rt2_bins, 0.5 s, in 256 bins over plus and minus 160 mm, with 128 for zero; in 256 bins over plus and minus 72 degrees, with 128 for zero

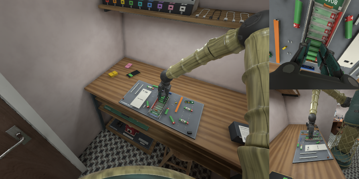R 789 -274 59, 6 -4 -100, 57 82 0, 31. Base. Camera 132 -6 797, 72 -5 -69, -7 -100 0

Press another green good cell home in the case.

0 128 128 115 128 128 128 184 128 128 128
